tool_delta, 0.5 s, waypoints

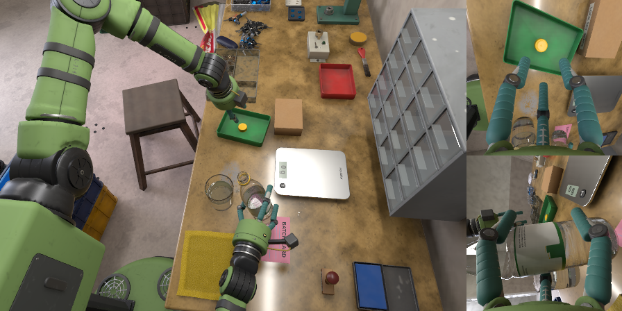R 47 697 307, 30 16 94, 67 67 -33, 80. L -26 679 587, 22 94 26, 84 -32 44, 46. Camera 1507, -4 85 53, 100 5 0

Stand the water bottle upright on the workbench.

R469509489503495534496 L500500500
